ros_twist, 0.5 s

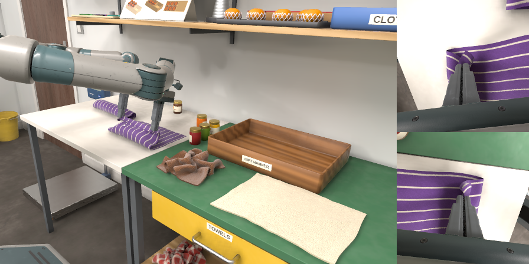R 630 -268 74, -26 0 -96, -96 2 26, 2. L 635 -31 77, -26 0 -97, 96 -3 -26, 2. Base. Camera -195 -1180 529, 72 59 -36, 64 -77 3

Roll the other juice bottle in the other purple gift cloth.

right_twist: {linear: {x: 0.003, y: -0.001, z: -0.002}, angular: {x: 0.00, y: 0.00, z: 0.00}}
right_gripper: {position: 0.003}
left_twist: {linear: {x: 0.002, y: 0.000, z: -0.001}, angular: {x: 0.00, y: 0.00, z: 0.00}}
left_gripper: {position: 0.003}
cmd_vel: {linear: {x: 0.000, y: 0.000}, angular: {z: 0.000}}
